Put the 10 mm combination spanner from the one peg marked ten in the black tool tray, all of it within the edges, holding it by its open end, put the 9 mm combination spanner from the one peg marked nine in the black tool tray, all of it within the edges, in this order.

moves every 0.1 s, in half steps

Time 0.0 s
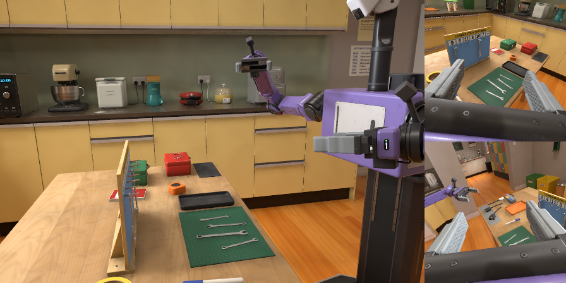C514 R535501525483509402402504517094e580546637 L557537403423514563564510576094e680538388

hold
B505500506
B517500521
B533501540
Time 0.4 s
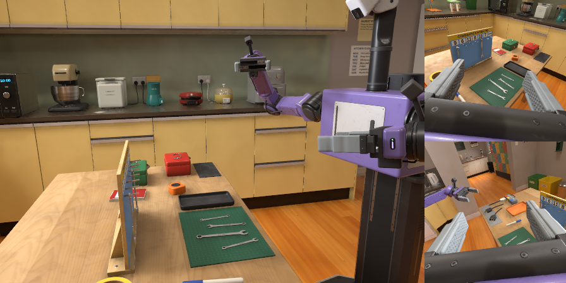C514 R533501521486509401401503514094e575546634 L559536399421514560562510578094e681538388

R492504490 L494506492 B545502555
R490504488 L494506490 B549503560
B544502555
B532501539
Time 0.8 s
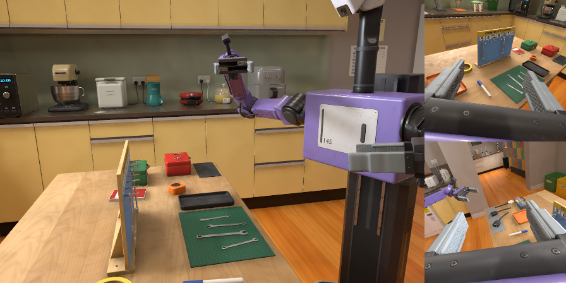C514 R517502492502509400400504499094e543546613 L561538376413514548549509587094e685539386

B516501518
R506496511 L505494509
L501496508
hold
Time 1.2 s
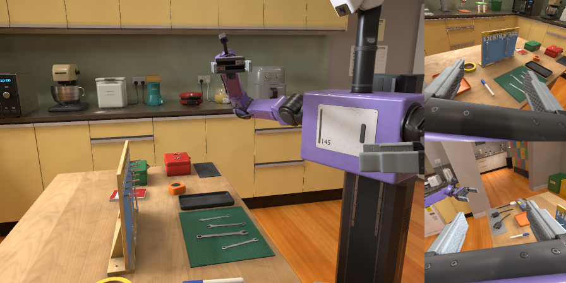C514 R516501490503509400400504497094e537546608 L563537375412514546547510587094e686539385

hold
hold
R500500500
hold
